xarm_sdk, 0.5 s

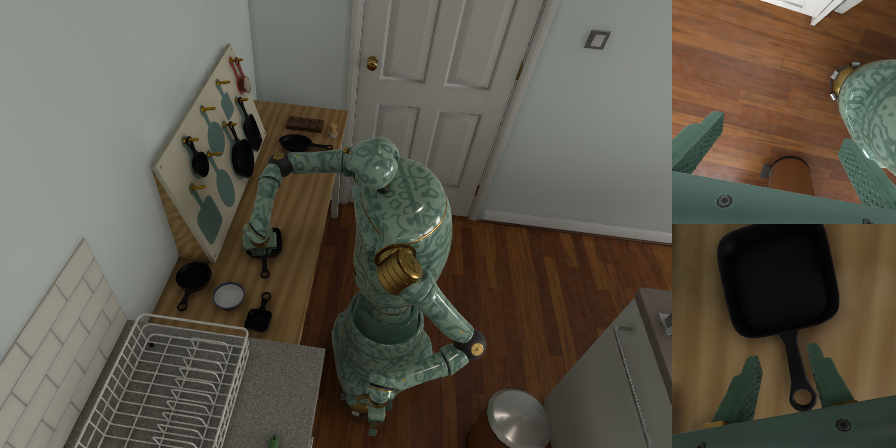R 481 -109 871, 0 -34 -94, -100 1 -1, 44. L 159 457 696, 2 -1 -100, -24 -97 0, 110. Base. Camera 420 1010 2218, -12 -67 -73, -99 14 4
right.set_servo_cartesian([481.2, -108.9, 870.9, -179.5, -20.1, -90.7])
right.set_gripper_position(341)
left.set_servo_cartesian([159.1, 456.6, 695.8, 179.9, -1.2, -13.9])
left.set_gripper_position(850)
base.move(0.0, 0.0, 0.0)

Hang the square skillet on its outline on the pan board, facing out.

right.set_servo_cartesian([475.1, -116.8, 821.9, -179.5, -20.1, -90.7])
base.move(0.1, 0.2, 0.0)
